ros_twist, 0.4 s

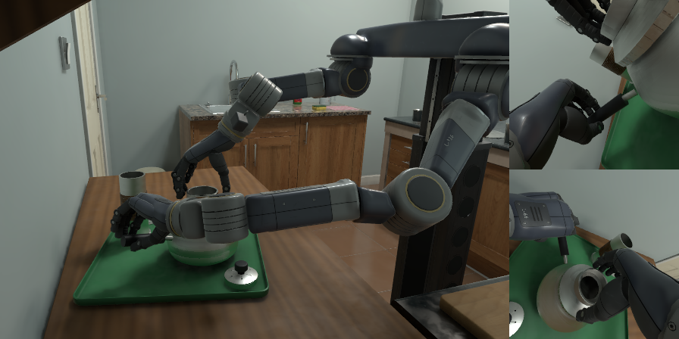R 578 -28 147, 0 0 -100, 87 -49 0, 82, tips 15 -2 125, 21 95 125, 4 95 126, -13 94 122, -27 93 108. L 728 15 93, 53 -40 -75, -15 82 -55, 16, tips 14 -31 124, 21 -61 125, 3 -63 126, -12 -56 122, -28 -59 110. Base. Camera 792 684 422, -41 -87 -29, -91 42 2

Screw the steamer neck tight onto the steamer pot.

right_twist: {linear: {x: -0.001, y: -0.003, z: 0.001}, angular: {x: -0.01, y: 0.01, z: 1.79}}
right_gripper: {position: 0.080}
right_thumb: {thumb_x: 0.000, thumb_y: 0.000, thumb_z: 0.000}
right_index: {index_x: 0.003, index_y: -0.001, index_z: 0.000}
right_middle: {middle_x: 0.000, middle_y: 0.000, middle_z: 0.000}
right_ring: {ring_x: 0.000, ring_y: 0.000, ring_z: 0.000}
right_little: {little_x: 0.000, little_y: 0.000, little_z: 0.000}
left_twist: {linear: {x: 0.000, y: -0.001, z: 0.000}, angular: {x: 0.00, y: 0.00, z: 0.00}}
left_gripper: {position: 0.001}
left_thumb: {thumb_x: 0.000, thumb_y: 0.000, thumb_z: 0.000}
left_index: {index_x: 0.002, index_y: 0.006, index_z: -0.005}
left_middle: {middle_x: 0.000, middle_y: 0.000, middle_z: 0.000}
left_ring: {ring_x: 0.000, ring_y: 0.000, ring_z: 0.000}
left_little: {little_x: 0.000, little_y: 0.000, little_z: 0.000}
cmd_vel: {linear: {x: 0.000, y: 0.000}, angular: {z: 0.000}}
